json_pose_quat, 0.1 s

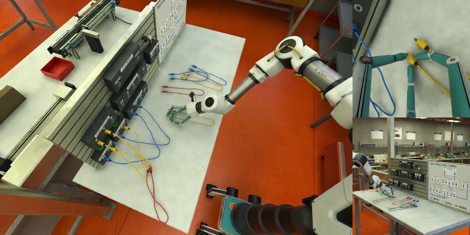R 647 -344 15, 72 5 -69, -69 -5 -72, 21, tips 0 -18 200, 14 7 199, -15 7 199. Base. Camera 471 135 899, 14 -47 -87, -95 -32 2
{"arm": {"position": [0.647, -0.344, 0.015], "rotation": [0.288, -0.673, 0.627, -0.266], "gripper": 0.021, "thumb": [0.000, -0.018, 0.200], "index": [0.014, 0.007, 0.199], "middle": [-0.015, 0.007, 0.199]}, "base": [0.000, 0.000, 0.000]}

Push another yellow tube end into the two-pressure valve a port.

{"arm": {"position": [0.646, -0.343, 0.013], "rotation": [0.288, -0.673, 0.628, -0.265], "gripper": 0.004, "thumb": [0.000, -0.013, 0.200], "index": [-0.006, -0.003, 0.191], "middle": [0.006, -0.003, 0.191]}}
